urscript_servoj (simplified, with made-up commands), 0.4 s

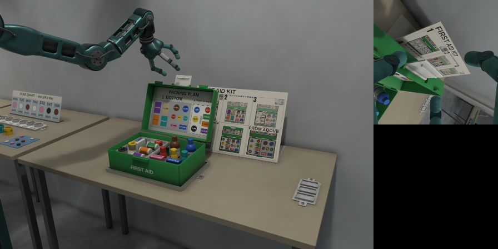R joints -44 63 63 17 -108 50, 576 475 1180, 66 32 -68, 75 -24 61, 89, tips 0 -53 152, 46 26 152, -45 26 153. Torso joints 745. Base. Camera 680 -907 1391, -3 94 -33, 100 3 -3
servoj([-0.7691, 1.0992, 1.0999, 0.2881, -1.8796, 0.8728])
rq_move(102)
set_thumb([0.000, -0.053, 0.152])
set_index([0.046, 0.026, 0.152])
set_middle([-0.045, 0.026, 0.153])
set_torso([0.745])
set_base([0.000, 0.000, 0.0000])

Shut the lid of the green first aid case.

servoj([-0.7605, 1.1114, 1.0623, 0.4163, -1.6940, 1.4692])
rq_move(101)
set_index([0.046, 0.027, 0.152])
set_base([0.000, 0.000, -0.0003])
